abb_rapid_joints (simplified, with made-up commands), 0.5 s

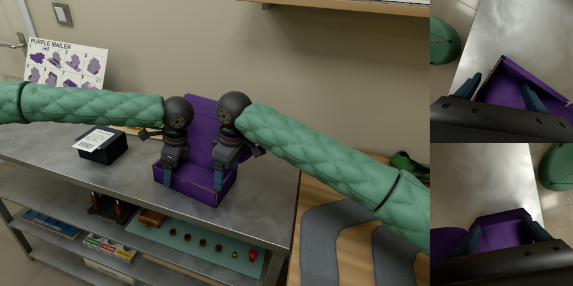R joints 95 28 -84 99 95 -96 -11, 765 -3 77, 0 2 -100, -99 14 0, 90. L joints 106 40 -104 105 99 -90 -14, 755 168 38, -2 12 -99, 97 23 0, 83. Torso joints 472. Base. Camera 241 -136 563, 78 26 -57, 35 -94 5
T_ROB_R: MoveAbsJ [94.6,28.1,-84.2,98.8,95.1,-95.9,-10.9], v10, fine, tool0;
T_ROB_R: g_MoveTo 89.7;
T_ROB_L: MoveAbsJ [106.4,40.4,-103.9,104.9,98.9,-90.5,-14.4], v10, fine, tool0;
T_ROB_L: g_MoveTo 83.5;
Set_torso [471.6];
Set_base [0.0,0.0,0.0];

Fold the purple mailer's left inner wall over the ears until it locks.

T_ROB_R: MoveAbsJ [94.0,28.3,-85.3,99.2,94.2,-95.9,-10.8], v20, fine, tool0;
T_ROB_R: g_MoveTo 90.1;
T_ROB_L: MoveAbsJ [104.9,40.2,-103.0,105.5,98.6,-87.9,-11.8], v50, fine, tool0;
T_ROB_L: g_MoveTo 83.9;
Set_torso [470.0];
Set_base [0.0,-0.1,-0.1];
